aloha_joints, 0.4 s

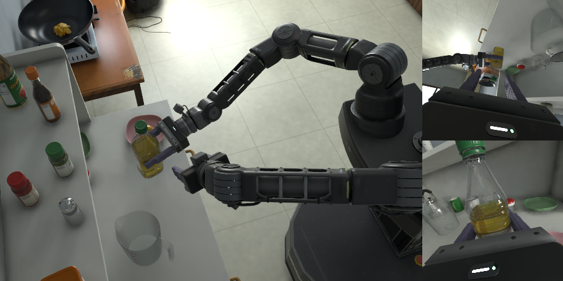R joints 61 82 60 81 -65 -14 149, 785 -280 856, 94 28 -17, 28 -96 0, 73. L joints -3 50 20 56 7 59 -67, 681 -67 1072, 17 -70 -70, 97 24 -1, 62. Torso joints 548. Camera 801 536 2048, -16 -55 -82, -95 31 -1
[-0.055, 0.877, 0.346, 0.984, 0.126, 1.027, -1.162, 0.56, 1.056, 1.438, 1.042, 1.412, -1.130, -0.237, 2.609, 0.66, 0.548]

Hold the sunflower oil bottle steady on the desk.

[-0.055, 0.874, 0.346, 0.988, 0.127, 1.025, -1.162, 0.56, 1.046, 1.357, 1.022, 1.460, -1.018, -0.252, 2.572, 0.61, 0.548]
